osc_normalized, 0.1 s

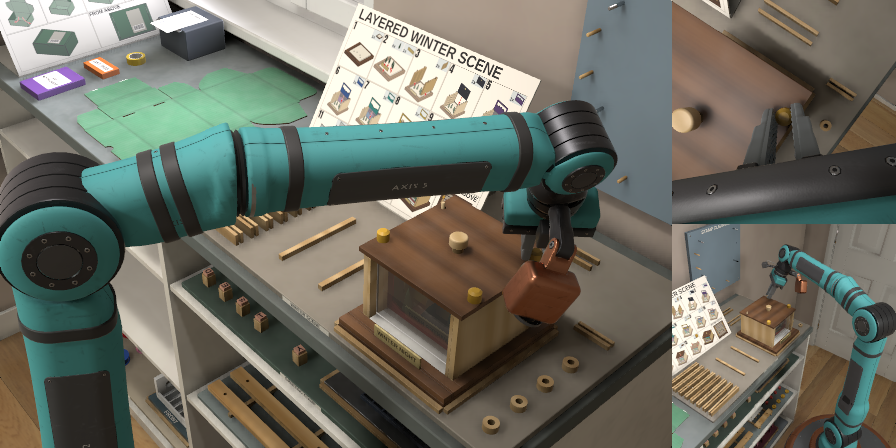R 670 -24 176, 18 33 -93, 88 -47 0, 17. Base. Camera 61 -754 875, 33 74 -58, 91 -40 -1

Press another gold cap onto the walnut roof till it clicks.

[0.000, 0.000, 0.000, 0.000, 0.000, 0.000, 1.00, 0.000, 0.000, 0.000]
